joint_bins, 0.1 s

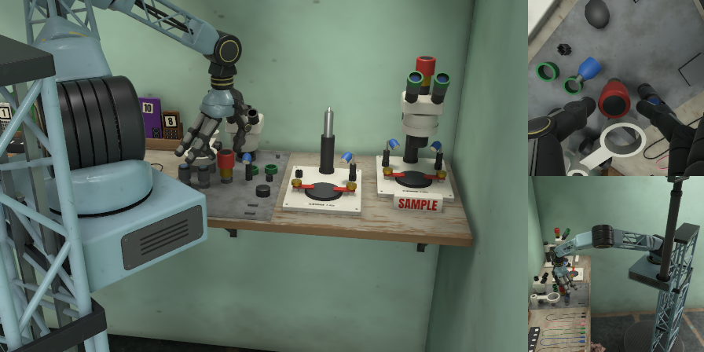R joints -72 66 -58 96 -114 -58 -2, 637 404 98, 0 0 -100, -99 13 0, 58, tips 0 -41 175, 30 124 157, 0 40 178, -30 122 159. Torso joints 603. Base. Camera -305 -753 717, 62 66 -43, 73 -69 -1

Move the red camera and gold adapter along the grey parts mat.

128 129 129 128 129 129 128 97 128 128 128 128 128 128 128 128 128 128 128 128 128 128 128 128
